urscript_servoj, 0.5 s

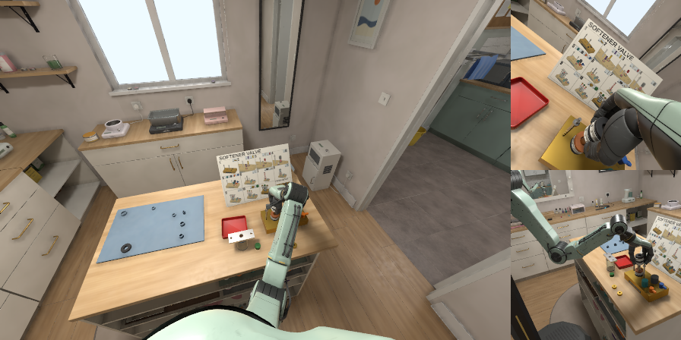R joints 53 20 100 19 -90 -30, 473 -413 136, 0 0 -100, 95 -32 0, 35, tips 19 29 149, 27 83 150, 5 83 150, -16 77 145. Torso joints 718. Camera 67 -45 860, 63 -40 -67, -54 -84 -1
servoj([0.9279, 0.3544, 1.7482, 0.3368, -1.5653, -0.5175])
rq_move(176)
set_thumb([0.019, 0.029, 0.149])
set_index([0.027, 0.083, 0.150])
set_middle([0.005, 0.083, 0.150])
set_ring([-0.016, 0.077, 0.145])
set_torso([0.718])

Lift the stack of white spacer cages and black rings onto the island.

servoj([0.9444, 0.4260, 1.9158, 0.2478, -1.7516, -0.3223])
rq_move(211)
set_thumb([0.020, 0.044, 0.146])
set_index([0.027, 0.073, 0.148])
set_middle([0.005, 0.077, 0.148])
